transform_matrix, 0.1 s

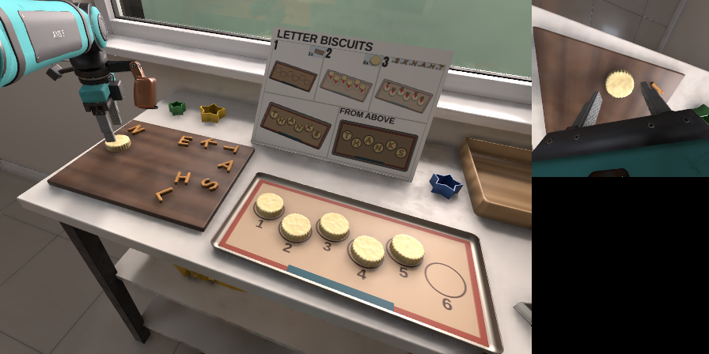R 669 367 66, 0 0 -100, 87 50 0, 69. Camera 204 -164 448, 73 21 -65, 32 -95 4
matrix: -0.499 0.867 -0.002 0.669 0.867 0.499 -0.001 0.367 0.000 -0.002 -1.000 0.066; gripper: 0.069

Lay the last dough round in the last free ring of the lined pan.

matrix: -0.498 0.867 -0.002 0.669 0.867 0.498 -0.002 0.365 0.000 -0.003 -1.000 0.065
